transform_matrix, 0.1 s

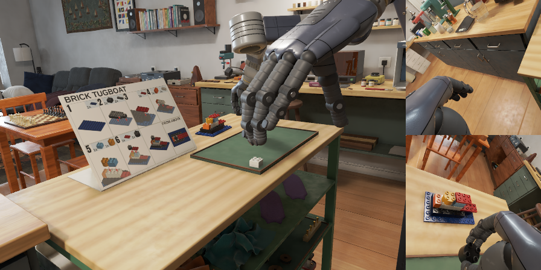R 272 -583 113, 0 0 -100, 11 -99 0, 25, tips 15 27 124, 23 67 125, 6 67 125, -10 43 56, -22 42 51. L 535 285 295, 0 0 -100, -100 0 0, 96, tips 15 12 123, 21 -106 124, 4 -106 125, -13 -107 122, -28 -104 102. Base. Camera 731 606 396, -23 -93 -29, -96 26 -6
right matrix: 0.994 0.110 0.000 0.272 0.110 -0.994 -0.002 -0.583 0.000 0.002 -1.000 0.113; gripper: 0.025; thumb: 0.015 0.027 0.124; index: 0.023 0.067 0.125; middle: 0.006 0.067 0.125; ring: -0.010 0.043 0.056; little: -0.022 0.042 0.051
left matrix: 0.000 -1.000 -0.002 0.535 -1.000 0.000 -0.001 0.285 0.001 0.002 -1.000 0.295; gripper: 0.096; thumb: 0.015 0.012 0.123; index: 0.021 -0.106 0.124; middle: 0.004 -0.106 0.125; ring: -0.013 -0.107 0.122; little: -0.028 -0.104 0.102
base: 0.000 0.000 0.000

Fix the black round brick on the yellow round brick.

right matrix: 0.970 0.244 0.000 0.292 0.244 -0.970 -0.002 -0.604 -0.001 0.002 -1.000 0.131; gripper: 0.010; thumb: 0.016 0.041 0.120; index: 0.022 0.060 0.123; middle: 0.006 0.059 0.122
